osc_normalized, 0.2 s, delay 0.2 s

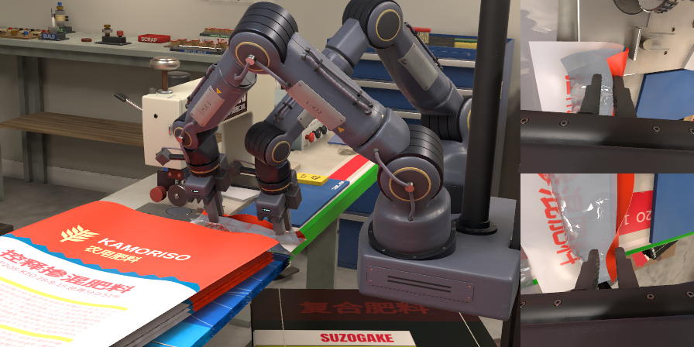R 333 97 21, 0 -43 -90, 0 -90 43, 20. L 484 101 35, 0 -41 -91, 0 -91 41, 14. Base. Camera -225 1556 586, 37 -89 -28, -92 -39 2

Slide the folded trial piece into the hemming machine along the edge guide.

[-0.002, -0.001, -0.001, -0.055, 0.004, 0.000, 0.71, -0.003, -0.003, 0.001, -0.087, 0.008, 0.000, 0.75, 0.000, 0.000, 0.000]
